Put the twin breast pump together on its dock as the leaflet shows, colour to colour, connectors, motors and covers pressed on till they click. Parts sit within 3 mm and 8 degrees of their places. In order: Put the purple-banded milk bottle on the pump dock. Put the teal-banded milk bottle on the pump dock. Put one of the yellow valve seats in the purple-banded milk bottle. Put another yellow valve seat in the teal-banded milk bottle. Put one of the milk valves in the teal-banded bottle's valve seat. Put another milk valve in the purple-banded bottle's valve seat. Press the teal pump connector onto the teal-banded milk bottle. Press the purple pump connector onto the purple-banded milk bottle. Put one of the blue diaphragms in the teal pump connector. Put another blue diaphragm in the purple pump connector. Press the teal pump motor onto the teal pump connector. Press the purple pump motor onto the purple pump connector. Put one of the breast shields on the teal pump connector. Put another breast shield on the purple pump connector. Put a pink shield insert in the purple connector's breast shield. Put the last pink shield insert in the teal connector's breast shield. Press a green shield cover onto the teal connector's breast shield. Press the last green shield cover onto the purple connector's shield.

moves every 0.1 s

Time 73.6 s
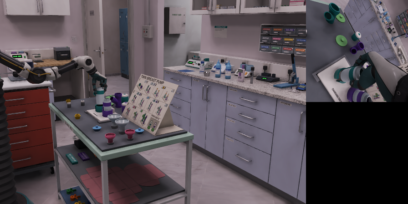C515 R409614741509598482561509579042t514511624i523566624m506570625r490543556l478542551e325578689

hold
R499499500
hold
hold
hold
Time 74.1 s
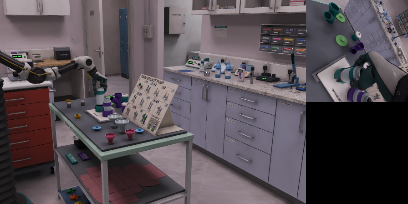C515 R409614742509598482561509579042t513511624i523566624m506570625r490543556l478542551e325578689

R498499497504500501500
R496500494508500501500
R497503493
R498504497503500500500
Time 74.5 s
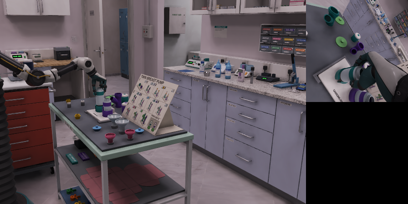C515 R408615740508599488561504579042t513511624i523566624m506570625r490543556l478542551e325581685

R498505500
R498507501
R498510501
R498515500t501524497i499490497
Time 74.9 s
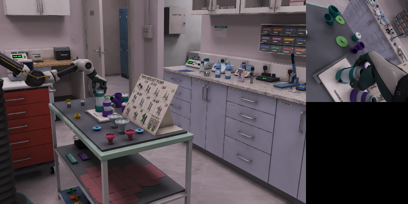C515 R409618740508599489561503579042t513510624i523565624m506569624r490543556l478542551e324581684

R498523499t502528496m500488496
R498529499t505534494i499493499
R498530499t505537494
hold
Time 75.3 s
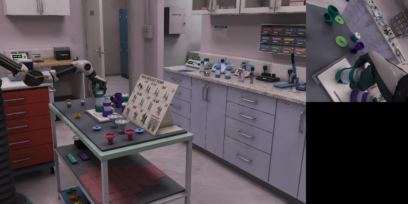C515 R409618740511599491561500579041t512505624i523559621m505565623r490543556l478542551e324581684

hold
hold
R498517502494505503500
R499505503491510503500
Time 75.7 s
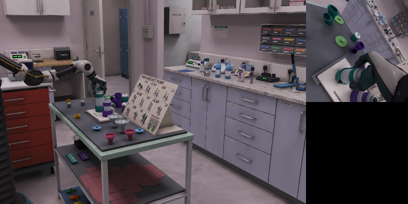C515 R409618740510599489563502578041t511505624i523559621m505565623r490543556l478542551e324580686

R500493504492508503500
R500485503
R500485500t505534494i499491497m500487495
R498488500t502526495m500485494
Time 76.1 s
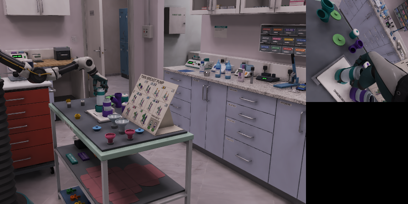C515 R410615742506598482568509573041t513512624i524567625m506571626r490543556l478542551e325577690

Rt501521497i499490497m500488495
hold
hold
R497500497503495499500
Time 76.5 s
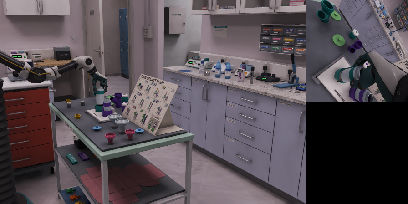C515 R409614741506598482568509573042t513511624i524566624m506570625r490543556l478542551e324577690

R495502493507491499500
R495504492506493499500t501523497m500487496
R497504497t501522497m500488496
R498505501
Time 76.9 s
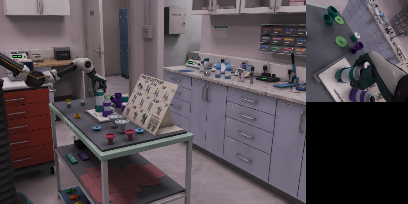C515 R408616739509599489562503579042t512511624i524566624m507570625r490543556l478542551e324582684

R498507502
R498512500t502523497i498490497
R499518498t502526496i498489496m499486495
R500525497t502529495i498487496m499485495
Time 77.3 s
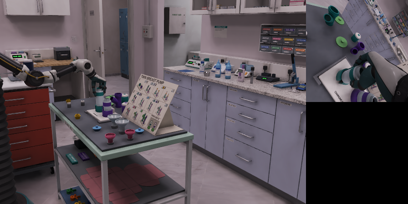C515 R408618741509599490562502579042t512510624i524565624m507569624r490543556l478542551e324582685

R499530496t505534493i498491498m499487496
R499531495
hold
hold
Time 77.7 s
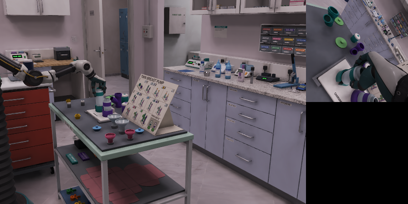C515 R408618741511599491562500579041t512509624i523563623m506568624r490543555l478542551e324581685

R501519494503500505500
R501507493508500507500
R502495494507500506500
R502486496
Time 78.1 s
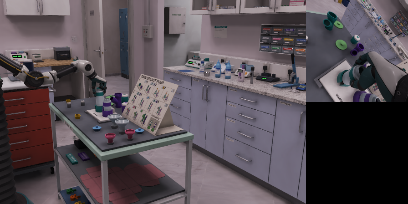C515 R408617740505600499561498579042t514511624i523566625m506570625r490543556l478542551e325582681

R499486499
Rt502523497i499492498m500489496
Rt502522497
Rt501522497
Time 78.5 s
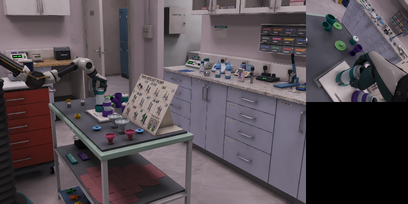C515 R408614740505600499562498579042t514512624i523567625m506571625r490543556l478542551e326582680

hold
R500500499501504499500
R500501498501512497500
R498503498501514497500
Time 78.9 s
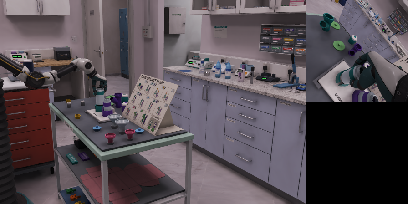C515 R409615740506600500567496574042t514512624i523567625m506571625r490543556l478542551e324584680

R497504499
R498505500
R499506500
R499508500
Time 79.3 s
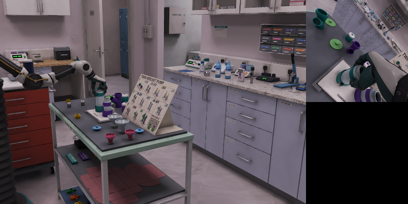C515 R409617740507600500572495569042t514512624i523567625m506571625r490543556l478542551e322585680

R498512500
R497519500500500500500t501525496m500489496
R498527499t502529495i499492498m500488496
R498531499t504532494i499491498m500488496
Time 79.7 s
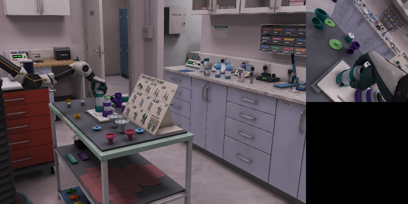C515 R409618740510599502572492569042t513509624i523565624m506569624r490543556l478542551e322586680

R498531499t504535493i499491498m500488496
hold
hold
R498531501496498503500
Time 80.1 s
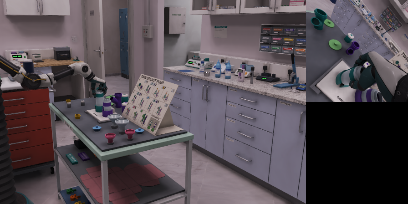C515 R409618740511599503572490569042t513508624i523564623m506567624r490543556l478542551e322585680

R498531502495496502500
hold
hold
hold
